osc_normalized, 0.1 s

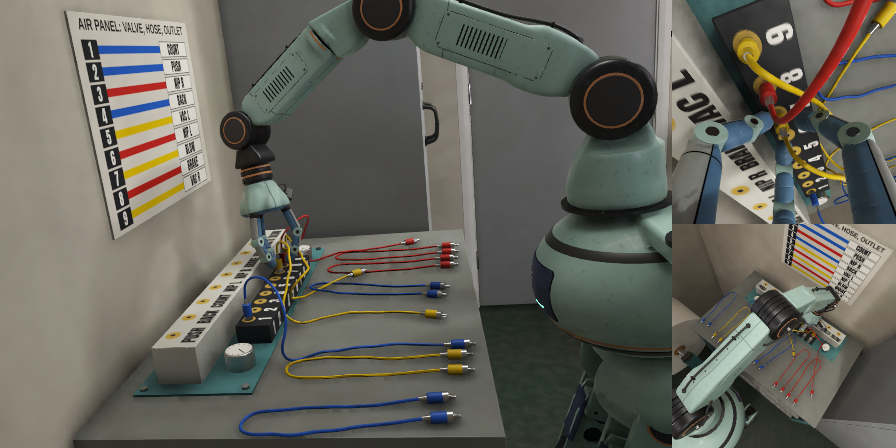R 575 -65 915, -16 18 -97, -66 71 25, 25, tips 0 -21 147, 18 10 147, -18 10 147. Base. Camera 253 1000 1271, 18 -95 -26, -98 -16 -11

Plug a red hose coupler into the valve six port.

[0.007, -0.006, 0.032, 0.000, 0.000, 0.000, 0.64, 0.000, 0.000, 0.000, 0.000, 0.000, 0.000, 0.000, 0.000, 0.000, 0.000, 0.000, 0.000]
